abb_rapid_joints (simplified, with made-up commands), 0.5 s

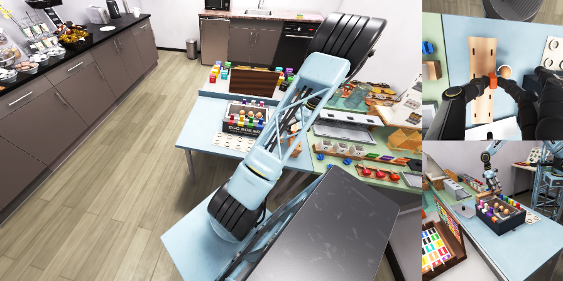R joints 82 38 0 96 2 56 -120, 158 -649 886, 0 17 -98, 81 58 11, 10, tips 0 -17 176, 30 96 176, 0 16 178, -30 94 177. Torso joints 437. Camera -2 153 1584, 48 -41 -77, -65 -76 0
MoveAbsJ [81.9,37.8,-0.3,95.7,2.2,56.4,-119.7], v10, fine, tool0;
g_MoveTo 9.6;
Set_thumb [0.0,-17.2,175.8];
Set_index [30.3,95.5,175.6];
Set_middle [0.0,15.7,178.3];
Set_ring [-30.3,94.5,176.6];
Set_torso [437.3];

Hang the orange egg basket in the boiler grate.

MoveAbsJ [81.8,37.0,-0.3,95.5,2.2,57.3,-119.6], v30, fine, tool0;
g_MoveTo 0.0;
Set_thumb [0.0,-3.2,170.1];
Set_index [30.3,95.2,175.7];
Set_middle [0.0,-6.2,168.6];
Set_ring [-30.3,94.4,176.6];
